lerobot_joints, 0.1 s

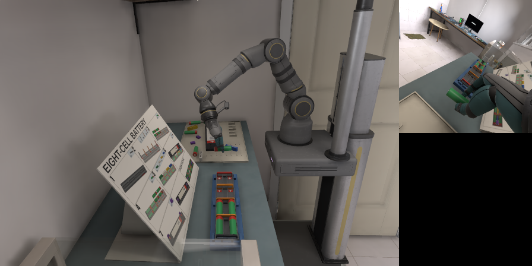R joints -6 22 11 102 38 67 -94, 383 204 939, -24 -3 -97, -10 100 0, 6, tips 13 26 104, 13 52 105, 5 36 55. Torso joints 512. Base. Camera 373 1068 1389, 10 -91 -41, -100 -8 -6
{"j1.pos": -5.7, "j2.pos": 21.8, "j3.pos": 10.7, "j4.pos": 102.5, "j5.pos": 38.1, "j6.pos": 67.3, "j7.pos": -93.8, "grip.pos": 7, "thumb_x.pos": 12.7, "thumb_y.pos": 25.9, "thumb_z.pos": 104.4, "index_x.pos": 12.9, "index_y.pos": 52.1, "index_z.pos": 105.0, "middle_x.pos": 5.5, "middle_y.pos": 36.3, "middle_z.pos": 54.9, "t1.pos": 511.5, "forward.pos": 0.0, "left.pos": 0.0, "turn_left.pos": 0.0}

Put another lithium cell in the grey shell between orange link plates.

{"j1.pos": -7.5, "j2.pos": 18.1, "j3.pos": 11.0, "j4.pos": 106.8, "j5.pos": 42.7, "j6.pos": 58.8, "j7.pos": -85.7, "grip.pos": 0, "thumb_x.pos": 13.6, "thumb_y.pos": 32.7, "thumb_z.pos": 102.5, "index_x.pos": 13.9, "index_y.pos": 45.7, "index_z.pos": 103.1, "middle_x.pos": 5.5, "middle_y.pos": 36.3, "middle_z.pos": 55.6, "t1.pos": 511.5, "forward.pos": -0.1, "left.pos": 0.0, "turn_left.pos": 0.0}
